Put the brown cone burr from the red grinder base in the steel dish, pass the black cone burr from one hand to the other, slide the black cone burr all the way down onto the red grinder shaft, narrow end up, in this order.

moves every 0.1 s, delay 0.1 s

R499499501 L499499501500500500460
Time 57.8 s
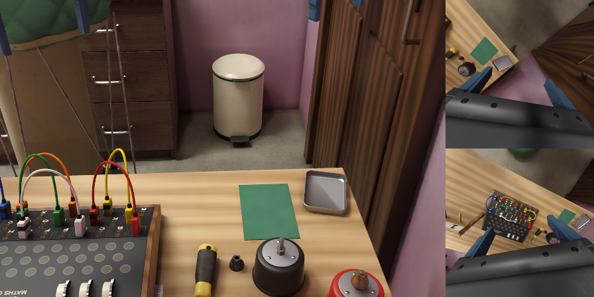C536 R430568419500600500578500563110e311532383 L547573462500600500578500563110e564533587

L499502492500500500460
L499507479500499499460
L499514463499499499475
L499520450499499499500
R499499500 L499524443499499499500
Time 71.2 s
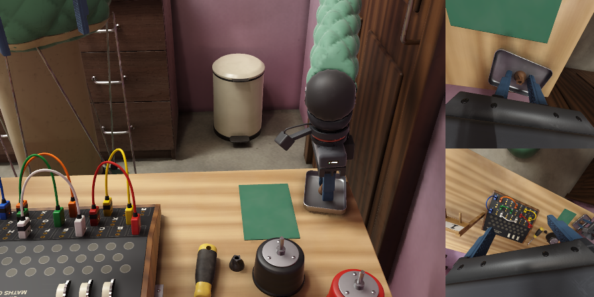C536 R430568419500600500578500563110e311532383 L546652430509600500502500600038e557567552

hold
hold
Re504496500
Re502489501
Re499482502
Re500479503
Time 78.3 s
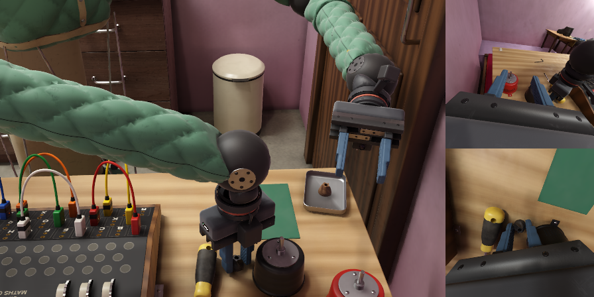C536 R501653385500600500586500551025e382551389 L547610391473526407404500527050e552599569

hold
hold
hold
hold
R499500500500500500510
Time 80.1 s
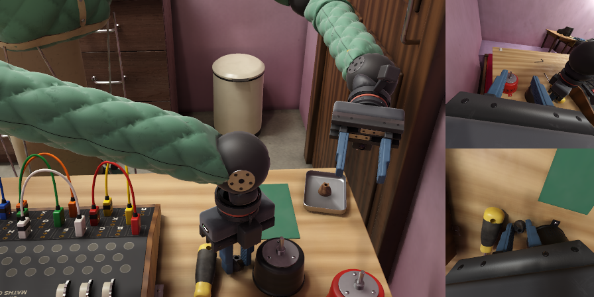C536 R501652385500600500586500551025e382551389 L547610391473526407404500527050e551599568

R499462500500502500500e503484501 L495500496500498500500e496505491
R499455501500504500500 L495501494e497502487
R503451499500510500500 L495503493e495504484
R507452497500517500500 L496504491500499500500e493507483
R515459494500528500500 L496506491e492510483
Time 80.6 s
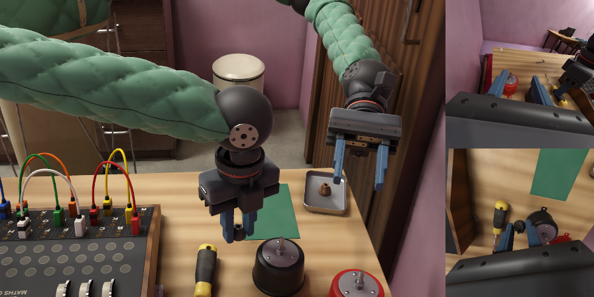C536 R502630384500600500593500537025e380538388 L545612387475525407403500525050e551598565

R522469492500538500500 L496506491e492510483
R526478489500543500500 L496505491e492509483
R527486489500544500500 L496504491500499499500e491510483
R526493488499544500500 L496503492e491510484
R526496489499544499500 L496503493
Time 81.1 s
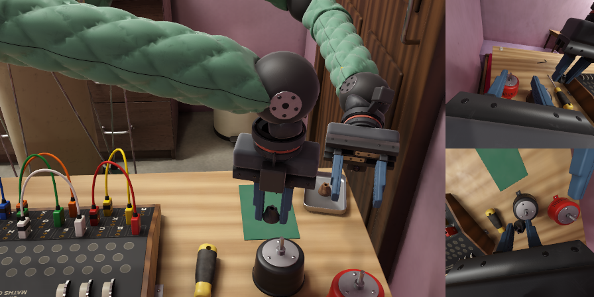C536 R516620379499600501593501463025e393534394 L544616382476526406403500524050e549600561

R526498489499544499500 L496503493
R526498489499543499500 L496503493
R527499488499545500500 L496502493
R526500489499544500500 L497502494
R526502490499545500500 L497502494
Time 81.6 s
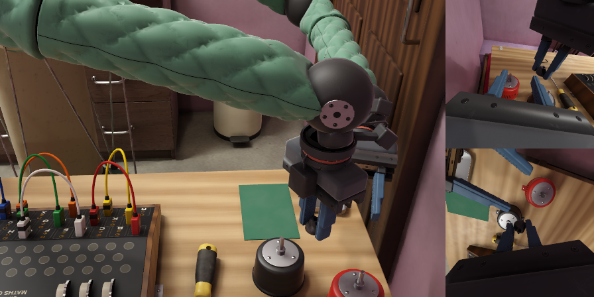C536 R531621372499600500536501407025e410538403 L543619378476526406403500524050e547602557

R523503490499543499500 L496502495
R519506492499539499500 L496501495
R513508494499532499500 L497500496
R506505497500519500500
hold
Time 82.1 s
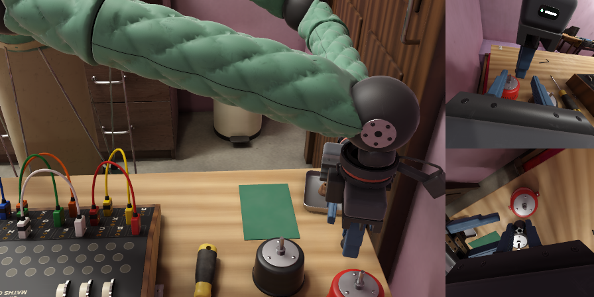C536 R541624368500600500475500403025e423544413 L542620376476526406403500524050e546603554

hold
hold
hold
hold
hold
L499497501
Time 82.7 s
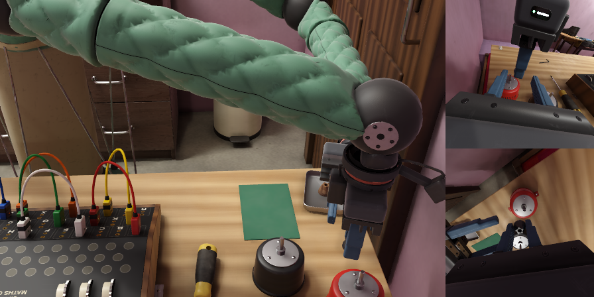C536 R541624368499600500475500403025e423544413 L543620376477526406403500524050e546603555

hold
hold
hold
L497500493500500500495
L495502487
L493503483
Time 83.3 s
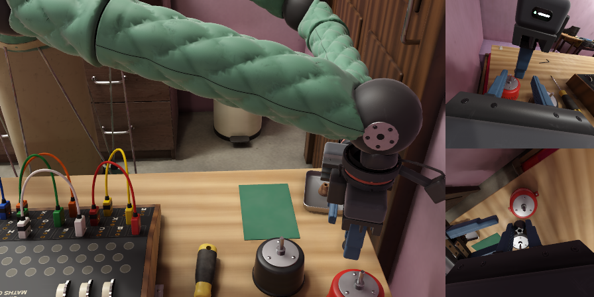C536 R541624368499600500475500403025e423544413 L542621374476525406403500525045e545604552

L494501484500500500495
L495501484
L495501486500500500495
L496501492
L497499498
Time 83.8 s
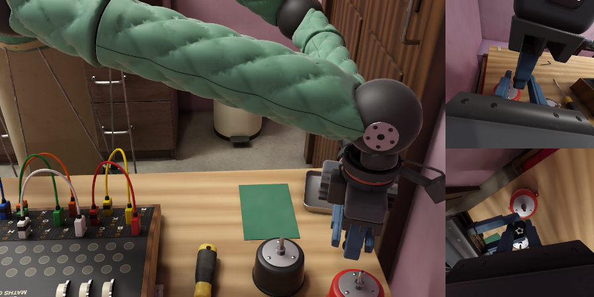C536 R541624368499600500475500403025e423544413 L540623366476525406403500525035e541605544

hold
L499497501500499499495
R498498501
L498497500500500500495
hold
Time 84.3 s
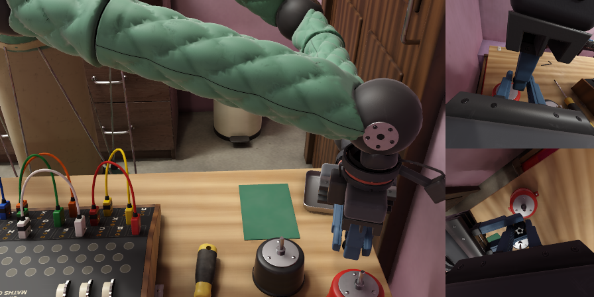C536 R541624368499600500475500403025e423544413 L540623366477525406403500524025e541605544

L498498500500500500495
R498498501
L498497500500500499495
hold
hold
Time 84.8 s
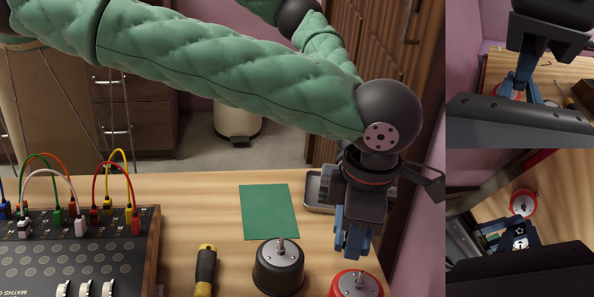C536 R541624368500600500475500403025e423544413 L540623366477525406403500524025e541605544

R498498501499500500510 L498498500500500500490
hold
hold
R497498501
R497493501
